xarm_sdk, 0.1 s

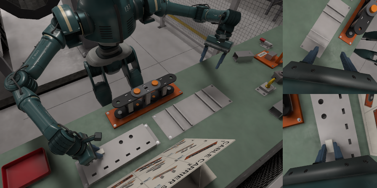R 531 -325 39, 0 38 -93, 100 0 0, 23. L 466 314 188, 13 -36 -92, -94 -34 0, 72. Base. Camera 861 -312 746, -55 33 -77, 52 85 -1
right.set_servo_cartesian([530.8, -324.5, 39.4, 180.0, -22.3, 90.2])
right.set_gripper_position(180)
left.set_servo_cartesian([466.2, 313.5, 187.7, -180.0, -22.8, -70.1])
left.set_gripper_position(553)
base.move(0.0, 0.0, 0.0)

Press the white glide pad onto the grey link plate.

right.set_servo_cartesian([530.6, -324.7, 39.6, 180.0, -22.3, 90.2])
right.set_gripper_position(92)
left.set_servo_cartesian([466.2, 313.5, 187.7, -180.0, -22.7, -70.1])
base.move(-0.2, -0.1, 0.0)
